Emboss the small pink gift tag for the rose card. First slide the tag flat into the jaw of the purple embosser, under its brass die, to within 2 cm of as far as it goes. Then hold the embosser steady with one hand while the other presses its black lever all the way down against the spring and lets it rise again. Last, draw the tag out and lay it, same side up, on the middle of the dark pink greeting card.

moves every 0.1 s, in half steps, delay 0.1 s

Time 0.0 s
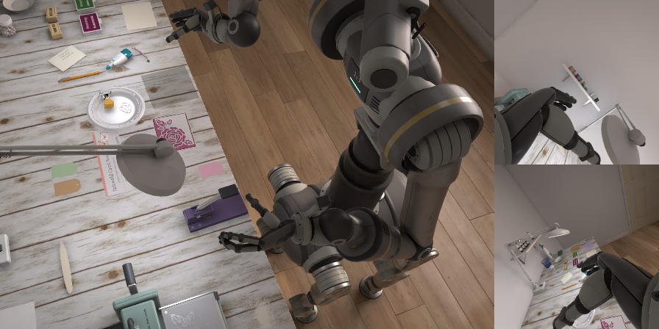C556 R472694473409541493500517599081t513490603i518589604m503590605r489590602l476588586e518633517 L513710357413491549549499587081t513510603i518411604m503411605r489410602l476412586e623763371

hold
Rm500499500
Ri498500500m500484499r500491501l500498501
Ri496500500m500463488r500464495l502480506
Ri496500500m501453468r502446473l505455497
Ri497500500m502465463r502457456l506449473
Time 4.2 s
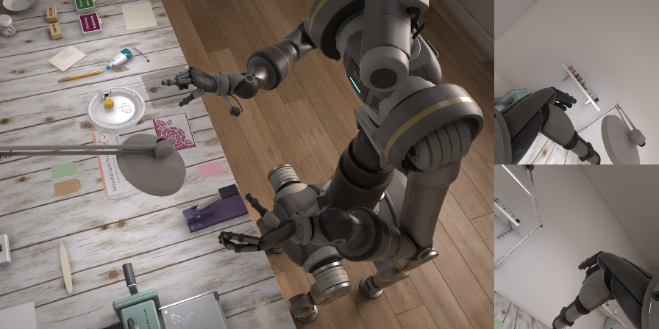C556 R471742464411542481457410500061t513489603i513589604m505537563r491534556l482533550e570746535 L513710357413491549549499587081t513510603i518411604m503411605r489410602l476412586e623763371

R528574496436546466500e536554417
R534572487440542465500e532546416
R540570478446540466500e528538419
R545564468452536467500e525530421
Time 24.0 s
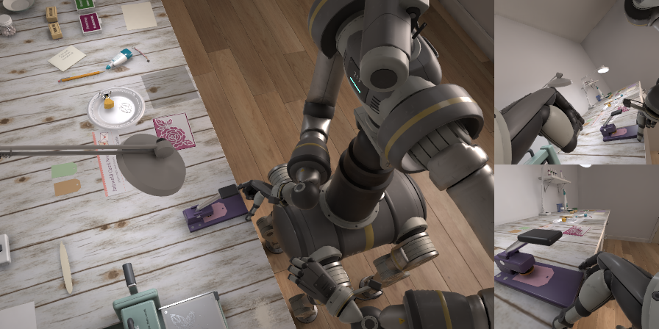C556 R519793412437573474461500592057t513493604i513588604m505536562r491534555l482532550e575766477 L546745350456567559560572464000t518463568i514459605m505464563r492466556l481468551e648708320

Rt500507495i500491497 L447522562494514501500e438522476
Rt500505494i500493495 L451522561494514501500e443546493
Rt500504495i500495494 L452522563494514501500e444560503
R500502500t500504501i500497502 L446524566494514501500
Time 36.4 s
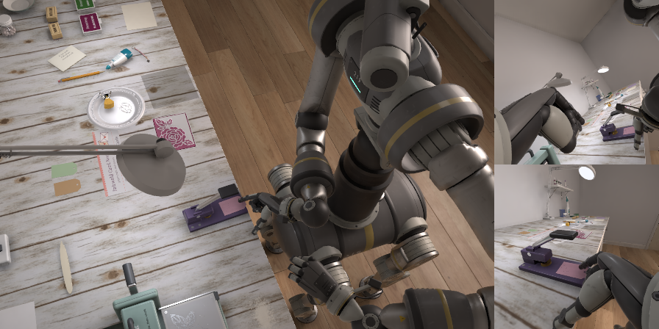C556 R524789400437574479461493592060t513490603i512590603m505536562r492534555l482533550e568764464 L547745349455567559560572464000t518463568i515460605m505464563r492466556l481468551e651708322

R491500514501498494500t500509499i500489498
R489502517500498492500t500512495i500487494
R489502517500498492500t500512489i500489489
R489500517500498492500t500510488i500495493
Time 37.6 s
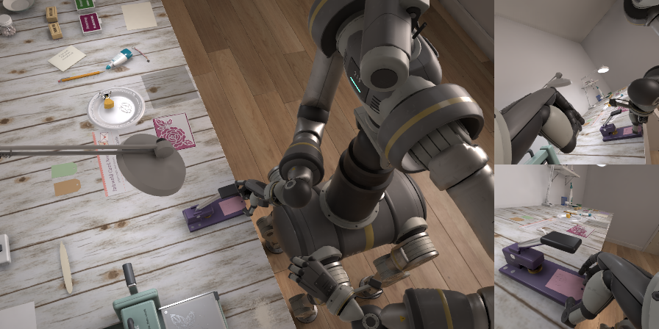C556 R517790410453585478458500591021t513516591i514563591m505537561r492534554l482533549e571766473 L547745349455567559560572464000t518463568i515460605m505464563r492466556l481468551e651708322

hold
hold
hold
R500508500
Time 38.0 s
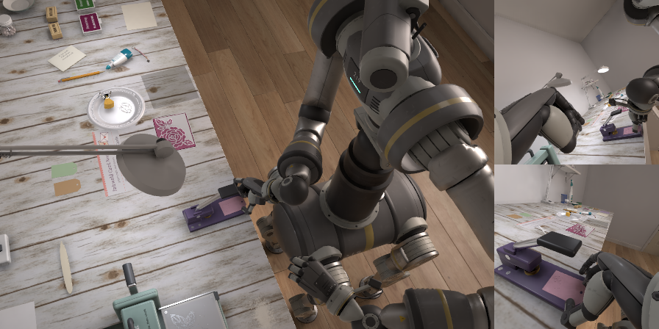C556 R517790411454586479458500591031t513509591i513569591m505537562r492534556l482533550e571766473 L547745349455567559560572464000t518463568i515460605m505464563r492466556l481468551e651708322

R500514500
R500516500
R500516500
hold
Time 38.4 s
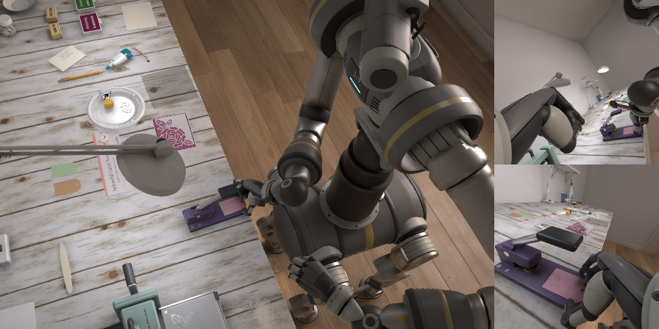C556 R516793411453586479458500591031t514510591i513569591m505537562r492534556l482533550e571766473 L547745349455567559560572464000t518463568i515460605m505464563r492466556l481468551e651708322

Rt499500500
Ri499501500
Rt498499500
Rt499502500i500499501
Rt499505500i500495501
Ri501491501
Rt499506500i500495501
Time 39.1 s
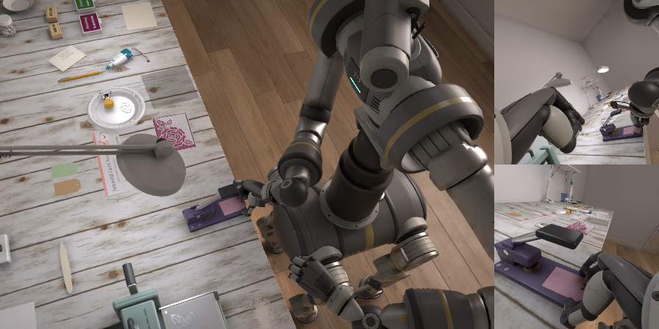C556 R517793411453586478458500591028t514512591i513567591m505537562r492534556l482533550e571766473 L547745349455567559560572464000t518463568i515460605m505464563r492466556l481468551e651708322

Ri500495500
Rt499501500i500498500r500500499
Rt499503499i500495499m500500498r500500498l500500499
Rt499506499i501493498m500500497r500500497l501500498
hold
Rm500500497r500500497l501500498
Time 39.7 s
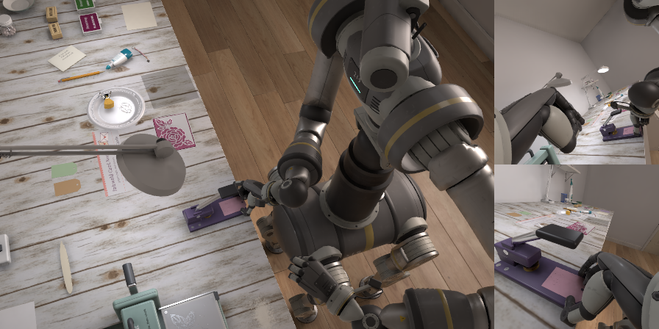C556 R517793411453586479458500591025t515513591i514564591m505537559r492534553l483533548e571766473 L547745349455567559560572464000t518463568i515460605m505464563r492466556l481468551e651708322

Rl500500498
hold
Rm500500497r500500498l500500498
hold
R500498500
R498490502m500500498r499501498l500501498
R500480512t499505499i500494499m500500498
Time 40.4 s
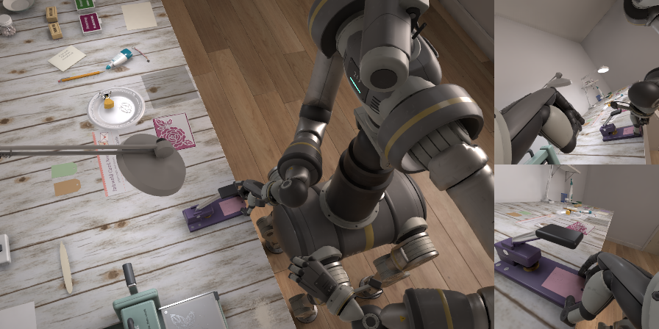C556 R517793411454586479458500591025t514513591i514564591m505537555r492533550l482533545e571766473 L547745349455567559560572464000t518463568i515460605m505464563r492466556l481468551e651708322

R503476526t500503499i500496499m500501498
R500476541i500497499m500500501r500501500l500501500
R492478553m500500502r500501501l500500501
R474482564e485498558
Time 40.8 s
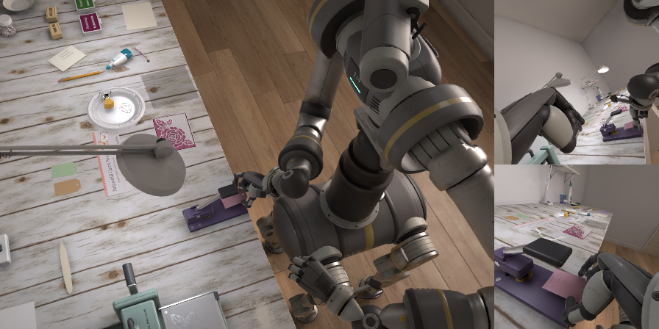C556 R517788416454586479458500591025t514513591i513564592m505538554r491534548l482534544e572766477 L547745349455567559560572464000t518463568i515460605m505464563r492466556l481468551e651708322

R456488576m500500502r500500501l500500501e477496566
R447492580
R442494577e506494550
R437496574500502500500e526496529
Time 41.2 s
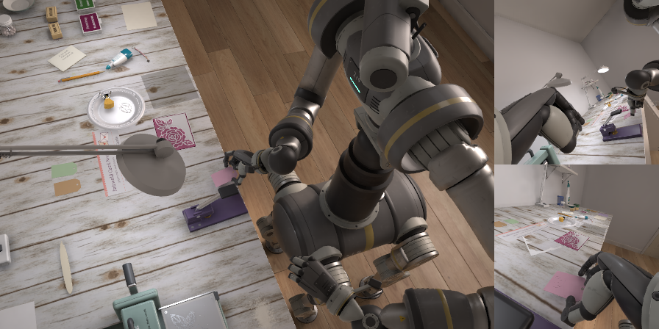C556 R507785434454586479458500591025t514513591i513564591m505537556r492535550l482534545e569765493 L547745349455567559560572464000t518463568i515460605m505464563r492466556l481468551e651708322

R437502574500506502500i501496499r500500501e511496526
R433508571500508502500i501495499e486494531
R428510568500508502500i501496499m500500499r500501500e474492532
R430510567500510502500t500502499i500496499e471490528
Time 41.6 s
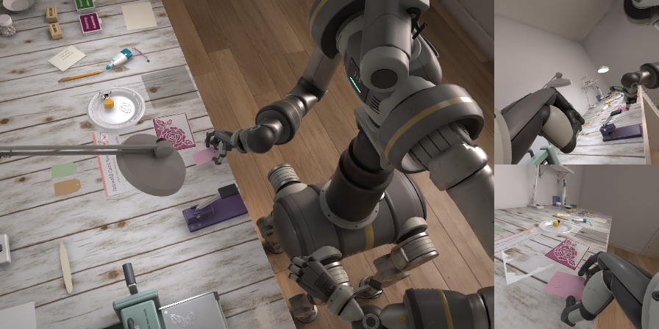C556 R492786450452586481462500592025t514513591i514564591m505537557r492535550l482534545e568764500 L547745349455567559560572464000t518463568i515460605m505464563r492466556l481468551e651708322

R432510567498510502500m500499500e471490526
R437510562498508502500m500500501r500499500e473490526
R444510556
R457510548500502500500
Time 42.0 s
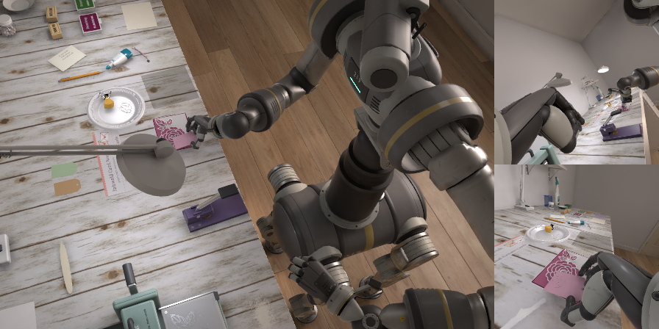C556 R478788463450585483468500595025t514513591i513564591m505537556r492535550l482534545e563762504 L547745349455567559560572464000t518463568i515460605m505464563r492466556l481468551e651708322

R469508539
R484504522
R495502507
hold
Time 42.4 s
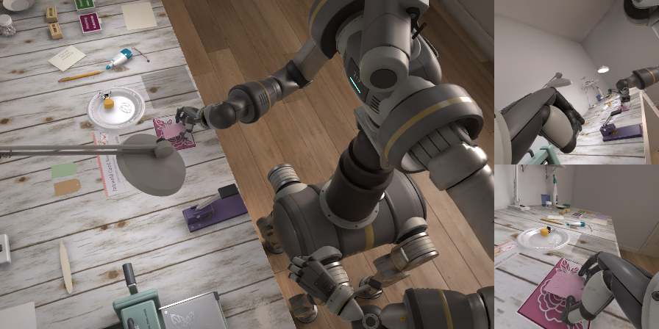C556 R471789471450585483468500595025t514513591i513564591m505537557r492535550l482534545e561761508 L547745349455567559560572464000t518463568i515460605m505464563r492466556l481468551e651708322

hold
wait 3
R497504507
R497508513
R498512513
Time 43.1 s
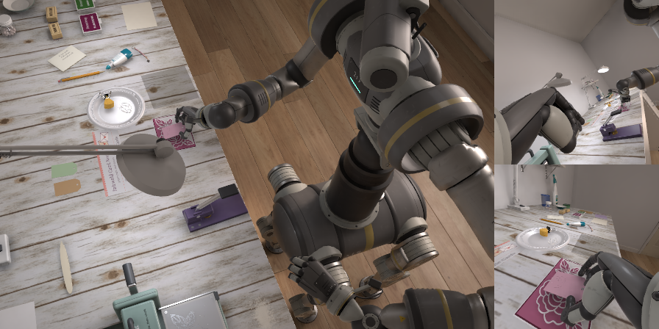C556 R471790473450585483468500595025t514513591i513564591m505537557r492535550l482534545e561760508 L547745349455567559560572464000t518463568i515460605m505464563r492466556l481468551e651708322

R499512506
R498512502
R500514500
R500514500
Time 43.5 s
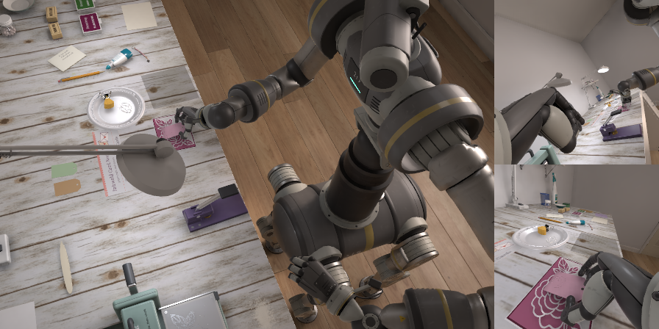C556 R471793474450585483468500595025t514513591i513564591m505537557r492535550l482534545e562760509 L547745349455567559560572464000t518463568i515460605m505464563r492466556l481468551e651708322

R500512500e496498503
R500508500
hold
hold
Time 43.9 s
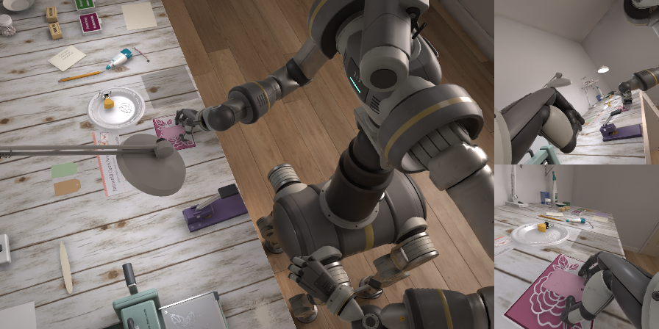C556 R471795474450585483468500595025t514513591i513564591m505537557r492535550l482534545e562760509 L547745349455567559560572464000t518463568i515460605m505464563r492466556l481468551e651708322

hold
hold
Ri500497499
Rt500501500i500499500
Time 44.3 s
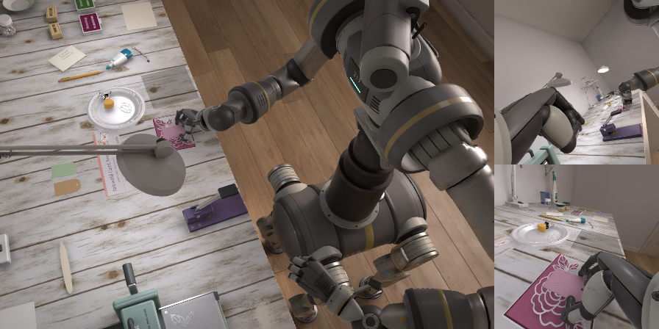C556 R471795474450585483468500595025t514513591i513564591m505537557r492535550l482534545e562760509 L547745349455567559560572464000t518463568i515460605m505464563r492466556l481468551e651708322

Rt500499500i500501500
hold
Rt499498500i500501500
Rt499496501i499505500m500500502r500500502l500500501
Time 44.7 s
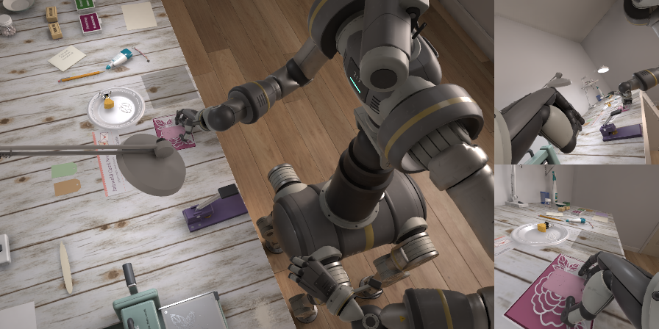C556 R471795474450585483468500595026t514512591i513565592m505537557r492535550l482534545e562760509 L547745349455567559560572464000t518463568i515460605m505464563r492466556l481468551e651708322

Ri499505501m500500504r500499503l500500502
Rl500500502
Rm500500503r500499502
R500498500r500500502l500500501
R500496500l500500501
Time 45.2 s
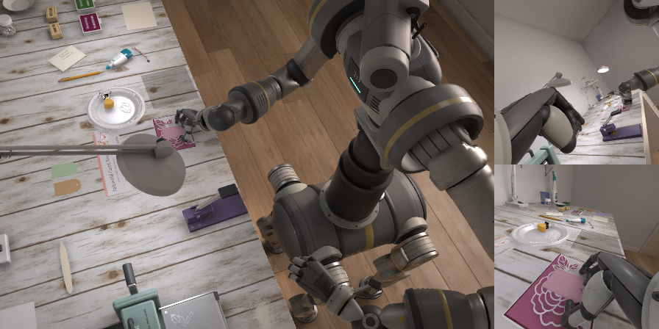C556 R471795474450585483468500595032t513509592i512570592m505537561r492533553l482534547e562760509 L547745349455567559560572464000t518463568i515460605m505464563r492466556l481468551e651708322

R500490500r500500502l501499502
R500480500m500500501r500500501l501499502
R504468501l500500501
R511458502l500499501
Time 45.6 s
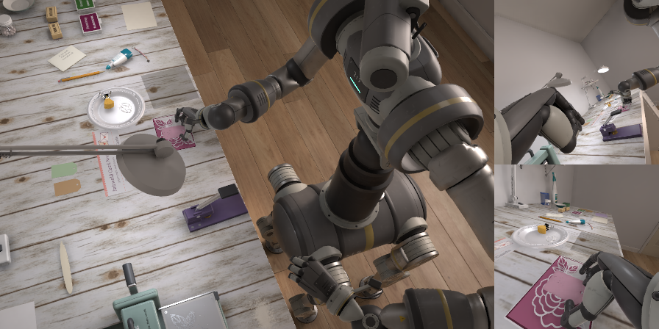C556 R471792474450585483468500595032t513509592i512570593m505537562r492533555l482533549e561760509 L547745349455567559560572464000t518463568i515460605m505464563r492466556l481468551e651708322

R517450505499502504500
R526446507498506509500e513496514
R537444511497512515500e524498516
R544444514496516521500e537500511
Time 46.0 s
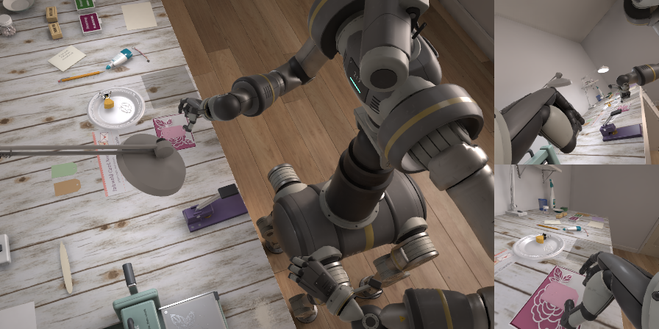C556 R475780475445582484471500596032t513509592i512570593m505537563r492533555l482533550e565759512 L547745349455567559560572465000t518463568i515460605m505464563r492466556l481468551e651708322

R548442513495516524500e542500508
R545446511494516522500e538500507
R526468509497510513500
hold
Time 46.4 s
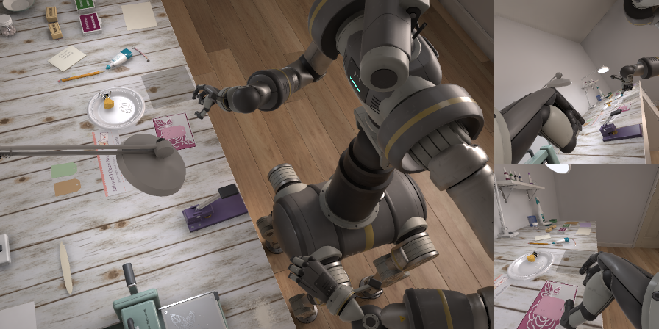C556 R485768478431572488483500599032t513509592i512570593m505537563r492533555l482532550e573759514 L547745349455567559560572465000t518463568i515460605m505464563r492466556l481468551e651708322

R500500500
hold
hold
hold
